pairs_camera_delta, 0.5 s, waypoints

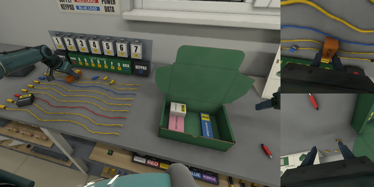R 442 51 428, 12 29 95, -97 -16 17, 70. L -387 -107 747, 18 31 93, -94 -23 26, 31. Base. Head 15 43. Camera 448, 0 -73 -68

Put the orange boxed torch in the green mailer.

L: position x=+2 y=-13 z=-15 grip=-10 | base forward=+0 left=+0 turn_left=+0.0
